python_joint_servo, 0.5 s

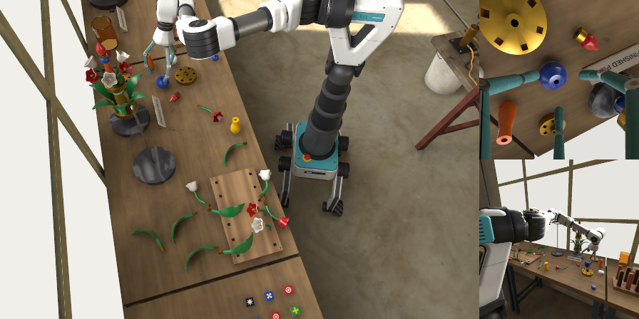R joints 102 46 105 117 108 82 40, 69 -744 74, 32 -16 -93, 83 -43 36, 70, tips 0 -41 199, 36 21 199, -36 21 199. Torso joints 400. Base. Camera 1117 -301 1289, -49 -5 -87, -12 99 1
arm.servo_j([1.774, 0.808, 1.825, 2.043, 1.890, 1.438, 0.696])
arm.gripper.move(0.070)
arm.move_thumb(0.000, -0.041, 0.199)
arm.move_index(0.036, 0.021, 0.199)
arm.move_middle(-0.036, 0.021, 0.199)
torso.move(0.400)
base.move(0.000, 0.000, 0.000)

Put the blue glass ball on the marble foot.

arm.servo_j([1.758, 0.838, 1.911, 2.011, 1.928, 1.376, 0.675])
arm.gripper.move(0.071)
arm.move_thumb(0.000, -0.042, 0.200)
torso.move(0.399)
